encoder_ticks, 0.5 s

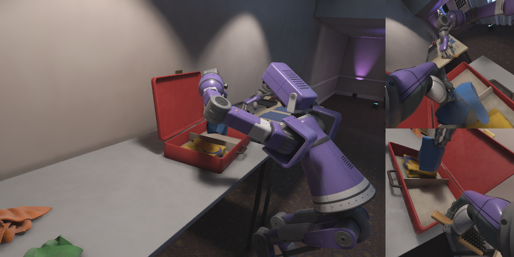R joints 132 67 -73 102 105 -75 -12, 530 -241 173, 0 0 -100, 64 77 0, 15, tips 15 28 124, 22 59 125, 3 59 125, -12 58 121. L joints 150 42 -87 89 128 -72 -30, 530 71 253, 2 -8 -100, -17 98 -9, 4, tips 13 -34 125, 21 -53 126, 3 -53 127, -13 -48 122. Torso joints 251. Base. Camera -317 1262 604, 62 -72 -31, -73 -67 9
3552,2808,1220,3213,3242,1196,1907,15,15,28,124,22,59,125,3,59,125,-12,58,121,3752,2528,1062,3058,3499,1231,1706,4,13,-34,125,21,-53,126,3,-53,127,-13,-48,122,251,0,0,2048

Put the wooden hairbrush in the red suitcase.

3543,2769,1226,3175,3266,1184,1842,0,17,73,102,19,30,111,5,46,118,-12,52,118,3752,2528,1062,3057,3500,1231,1706,0,22,-83,97,18,-24,110,5,-36,117,-12,-47,122,251,0,0,2048
